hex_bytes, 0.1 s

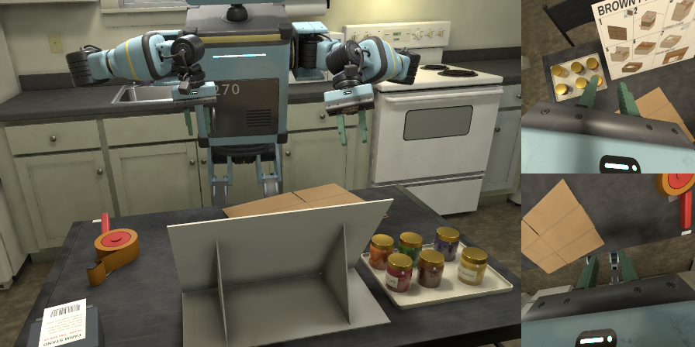R -176 307 1048, 4 100 3, -99 4 -16, 35. L 208 296 896, 3 80 -60, -94 22 25, 35. Base. Camera 1362, -1 39 92, 100 3 0

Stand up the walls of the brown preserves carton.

84F7C78D980B8027CBFEC80576084A8BA9269BEFEC800800800
